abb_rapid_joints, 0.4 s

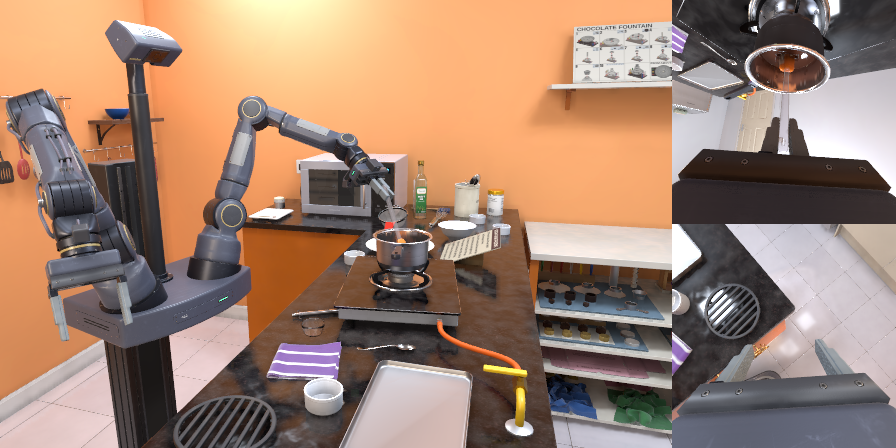R joints 33 0 5 109 -20 38 0, 408 -445 1071, 40 -15 -91, -34 -94 0, 88. L joints 66 6 37 96 34 38 105, 519 412 1166, 78 -23 -58, 27 96 -1, 12. Torso joints 546. Base. Camera 1171 -870 1430, -53 81 -24, 84 54 -1
T_ROB_R: MoveAbsJ [33.3,-0.4,5.3,109.2,-20.0,37.8,-0.1], vmax, fine, tool0;
T_ROB_R: g_MoveTo 88.1;
T_ROB_L: MoveAbsJ [65.8,6.0,37.0,96.3,34.5,37.9,104.7], vmax, fine, tool0;
T_ROB_L: g_MoveTo 11.9;
Set_torso [546.2];
Set_base [0.0,0.0,0.0];

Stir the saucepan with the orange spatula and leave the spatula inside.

T_ROB_L: MoveAbsJ [80.0,7.4,37.5,110.7,77.7,43.6,54.7], vmax, fine, tool0;
T_ROB_L: g_MoveTo 0.0;
